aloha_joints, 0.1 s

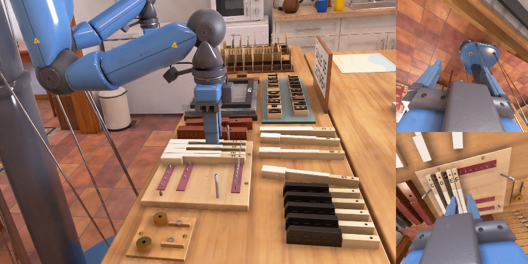R joints 16 -4 113 0 -109 6, 388 -306 972, 0 0 -100, -38 -93 0, 24. L joints 21 -17 131 0 -114 -21, 299 300 1010, 0 0 -100, 0 -100 0, 94. Torso joints 830. Base. Camera 267 -950 1294, 12 89 -43, 98 -17 -9
[0.368, -0.294, 2.289, 0.003, -1.994, -0.369, 1.00, 0.287, -0.076, 1.969, 0.001, -1.897, 0.101, 0.26, 0.830, 0.000, 0.000, 0.000]

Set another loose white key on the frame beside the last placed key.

[0.369, -0.294, 2.289, 0.003, -1.994, -0.370, 1.00, 0.313, 0.057, 1.827, 0.001, -1.885, 0.105, 0.26, 0.830, 0.000, 0.000, 0.000]
